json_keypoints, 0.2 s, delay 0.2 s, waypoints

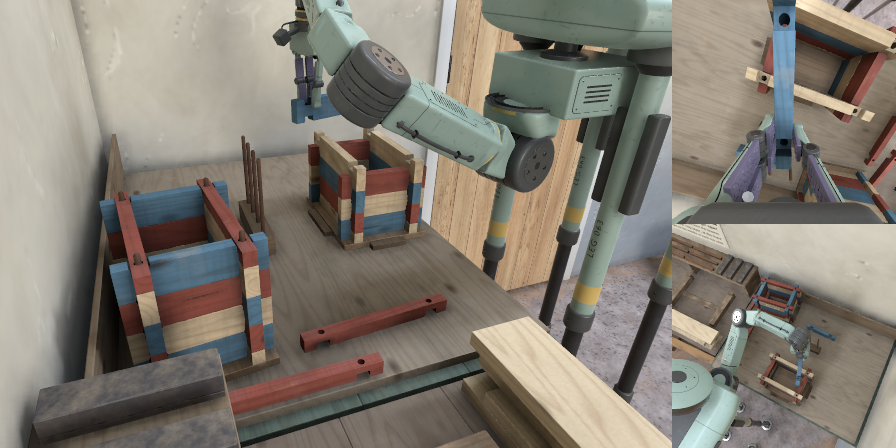R 526 -293 1101, 1 -1 -100, -33 95 -2, 20. Base. Camera 843 673 1340, -32 -82 -47, -93 36 1
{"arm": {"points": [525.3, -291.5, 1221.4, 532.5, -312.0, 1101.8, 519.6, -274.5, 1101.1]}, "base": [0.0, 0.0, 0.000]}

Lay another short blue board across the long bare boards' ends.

{"arm": {"points": [479.8, -338.7, 1198.3, 480.5, -354.7, 1078.5, 479.1, -325.1, 1078.2]}, "base": [-0.2, 0.0, 0.000]}
